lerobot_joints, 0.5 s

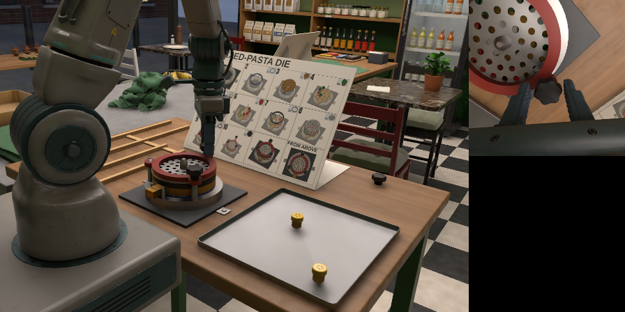R joints 18 20 31 126 -16 38 -115, 446 67 99, 0 1 -100, 64 77 1, 41. Torso joints 541. Base. Camera -252 -549 437, 74 57 -36, 62 -78 3
{"j1.pos": 17.7, "j2.pos": 20.5, "j3.pos": 31.3, "j4.pos": 125.5, "j5.pos": -16.3, "j6.pos": 37.9, "j7.pos": -115.2, "grip.pos": 37, "t1.pos": 540.5, "forward.pos": 0.0, "left.pos": 0.0, "turn_left.pos": 0.0}

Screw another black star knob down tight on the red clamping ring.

{"j1.pos": 19.1, "j2.pos": 20.9, "j3.pos": 33.1, "j4.pos": 125.5, "j5.pos": -17.5, "j6.pos": 38.3, "j7.pos": -122.0, "grip.pos": 0, "t1.pos": 540.5, "forward.pos": 0.0, "left.pos": 0.0, "turn_left.pos": 0.0}
